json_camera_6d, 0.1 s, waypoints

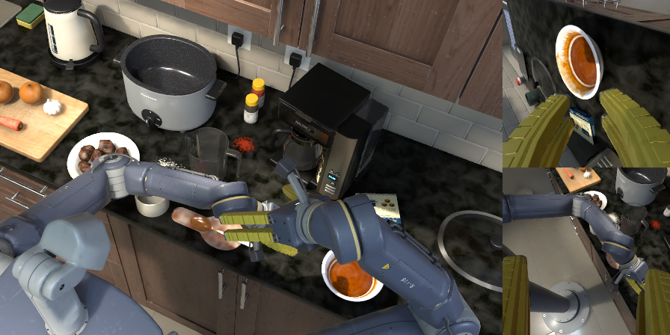R 10 76 996, -56 -5 83, 79 -33 51, 110. L 128 190 1402, 74 48 47, -66 39 64, 31. Camera 1365, 5 -60 -80
{"right": {"position": [0.010, 0.076, 0.996], "rotation": [-0.249, -0.943, -0.221, 0.791, -0.330, 0.515], "gripper": 0.110}, "left": {"position": [0.128, 0.190, 1.402], "rotation": [-0.129, 0.785, -0.605, -0.662, 0.387, 0.642], "gripper": 0.031}}

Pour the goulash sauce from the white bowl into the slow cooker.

{"right": {"position": [0.010, 0.076, 0.996], "rotation": [-0.248, -0.943, -0.222, 0.791, -0.330, 0.515], "gripper": 0.110}, "left": {"position": [0.146, 0.206, 1.414], "rotation": [-0.129, 0.791, -0.598, -0.658, 0.383, 0.648], "gripper": 0.030}}
